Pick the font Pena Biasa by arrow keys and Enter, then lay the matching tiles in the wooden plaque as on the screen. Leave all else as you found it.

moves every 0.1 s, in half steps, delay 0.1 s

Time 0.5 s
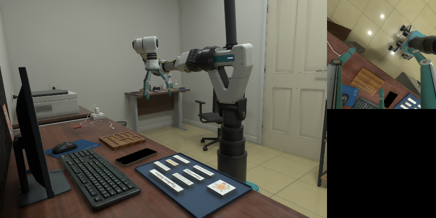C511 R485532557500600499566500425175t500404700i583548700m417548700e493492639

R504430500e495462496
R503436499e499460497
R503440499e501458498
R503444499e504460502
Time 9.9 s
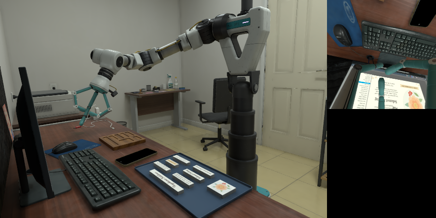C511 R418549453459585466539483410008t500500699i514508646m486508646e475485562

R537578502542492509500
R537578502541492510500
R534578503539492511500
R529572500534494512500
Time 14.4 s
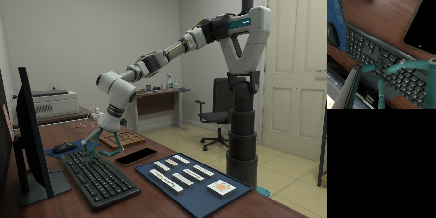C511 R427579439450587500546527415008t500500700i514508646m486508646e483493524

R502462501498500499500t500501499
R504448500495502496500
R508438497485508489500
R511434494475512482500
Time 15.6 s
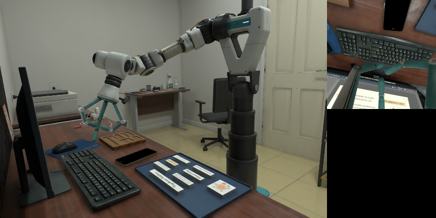C511 R435555434467590471532482407009t500501699i514508646m486508646e477490543

hold
R506494496
R505496498498500499500
R504496500
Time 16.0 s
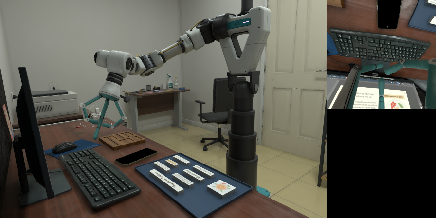C511 R436554433468589468530478407009t500501699i514508646m486508646e477491544

hold
Rt500499501m500500501
Rt500485505i505503515m495503515
Rt500455508i525514540m475514540
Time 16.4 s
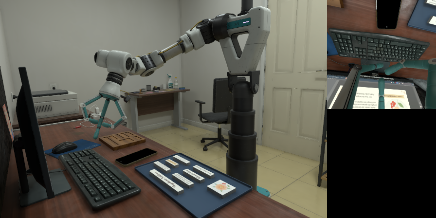C511 R436554433468589468530477407009t500499700i514508647m486508647e477491544

Rt500428503i551530548m449530548
Rt500427494i559534531m441534531
Rt500453492i538522510m462522510
Ri516509500m484509500
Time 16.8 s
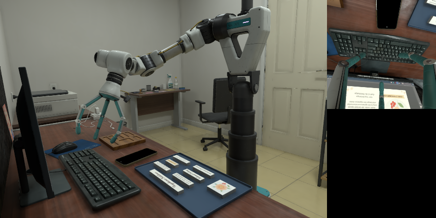C511 R436554433468589468530477407162t500414702i576544700m424544700e477491544

hold
hold
R519498493500496500500t500503500i497498500m503498500
R535496486503492499500t500509500i492495500m508495500
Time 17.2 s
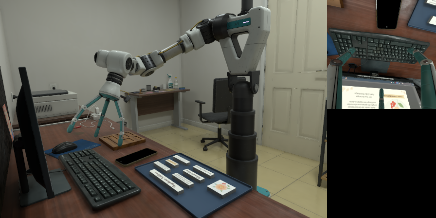C511 R437554433468589467530477408175t500404700i582547699m418548699e477491544

R557498476503482497500t500511500i489494500m511494500
R572496469506470496500t500511500i490494500m511494500
R580496466507462494500t500511500i490494500m511494500
R585494464510456493500t500511500i490494500m511494500
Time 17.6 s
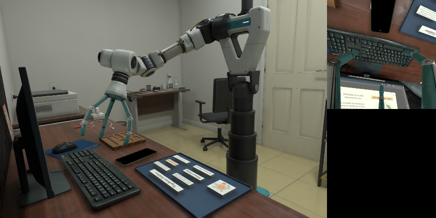C511 R448554428475591466543479412145t500420700i568539699m433539699e478492541

R587496461510456493500t500511499i489494500m511494500
R588496462511454494500t500511500i489494500m511494500e505494460
R588498462511454496500t500512500i489494500m511493500e507492457
R588496462511454496500t500512500i489494500m511493500
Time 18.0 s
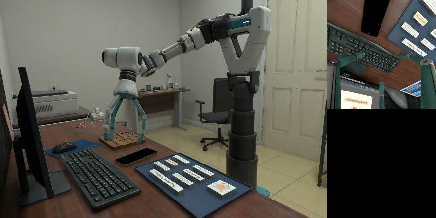C511 R461554422486593466562482424116t500434700i555532699m446532699e479491536

R589496460511456496500t500511500i489494500m511494500
R589498460511456496500t500512500i489494500m510494500
R589496460510456498500t500511500i496497500m504497500
R589496460512454499500t500505500i496498500m503498500
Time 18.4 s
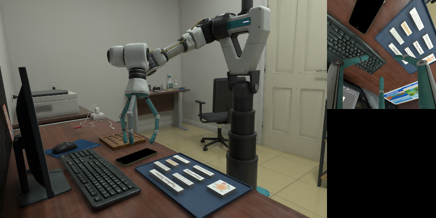C511 R479554414498596471582485444082t500452700i541524699m459523699e481490525

R589496460511454501500t500504500i494496500m506497500
R590498458511456501500t500514498i479488497m521488497
R589498460510456502500t500501500i501500500m499500500
R589498460512456503500i507504501m493504501
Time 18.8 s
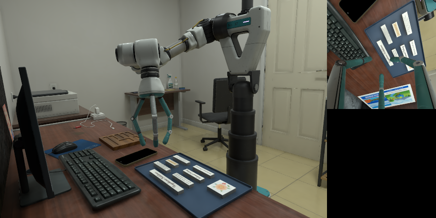C511 R492554408504597476593488464055t500463699i528516698m473516698e484489516

R591496461512454503500
R592496459511456505500
R592496459509456504500m499501500
R592498459508456506500
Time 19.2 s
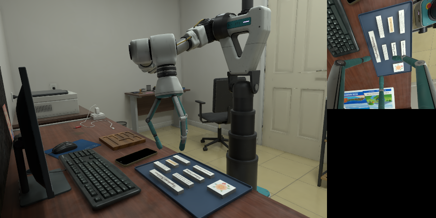C511 R510554401507599485599492493076t500455700i539522700m462522700e492486500

R591500461508454506500
R591508461510454507500
R588520462510456507500
R585532464507456508500
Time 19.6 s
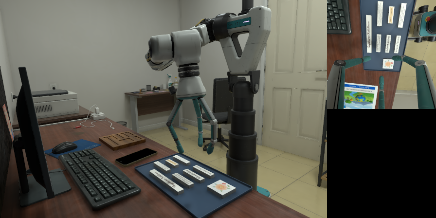C511 R525555394507600493598495520077t500455700i539522700m461522700e502483487

R574550468507456510500
R560562475505456509500
R543568483505460509500
R527566488503466508500
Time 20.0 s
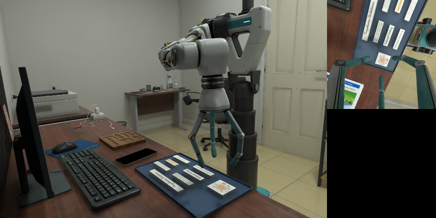C511 R535565390503600499590498544077t500455700i539522700m461522700e514484478

R516558494502476505500
R510550498500484504500
R506536501
R504526500499496502500
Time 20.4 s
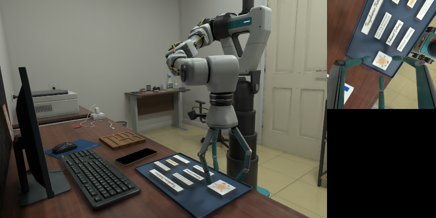C511 R537575389500600500584500554077t500455700i539522700m461522700e519487476

R502514501
R502508501
hold
hold
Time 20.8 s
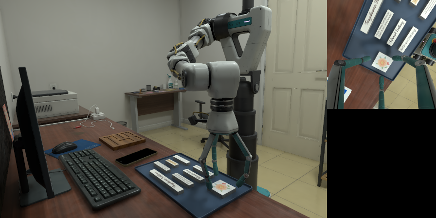C511 R537577389500600500584500555077t500455700i539522700m461522700e520487476

hold
R505504504
R506510507500498500500
R507518510
R506520507
R505518504
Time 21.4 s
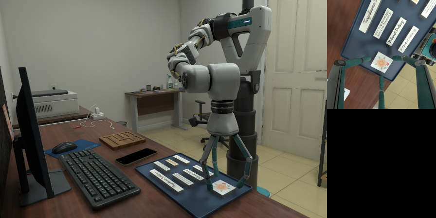C511 R538579390500600500583500556077t500455700i539522700m461522700e520489476

R502514501
R502508501
R502506501
hold
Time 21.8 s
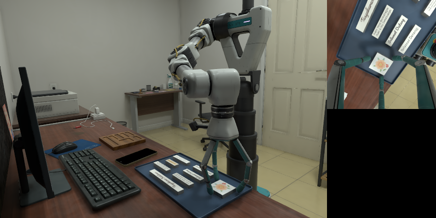C511 R538582390500600500583500556077t500455700i539522700m461522700e521490476

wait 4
R502498501
hold
hold
Rt500506500i495497500m505497500
Rt500511500i490495500m510494500
